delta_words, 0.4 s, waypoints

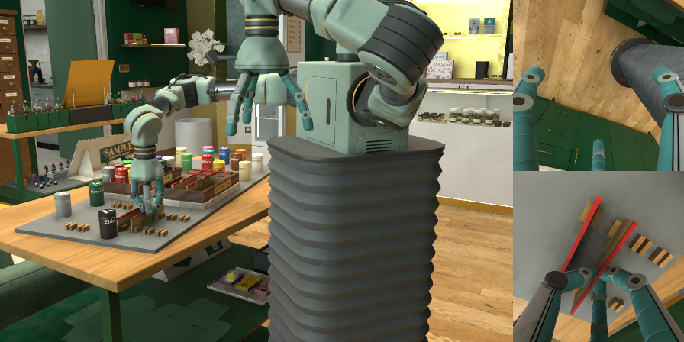R -295 417 1286, 0 100 0, 94 0 -35, 0, tips 0 -9 146, 4 5 146, -6 5 145. L 10 123 887, 0 100 0, -35 0 94, 142, tips 0 82 147, 71 -41 147, -71 -41 147. Base. Camera 470, 0 23 97, 100 0 0

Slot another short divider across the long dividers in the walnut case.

R right 14 up 69 away 34 ccw 12 open 28t500525484i474482475m526483477 L right 1 tipaway 0
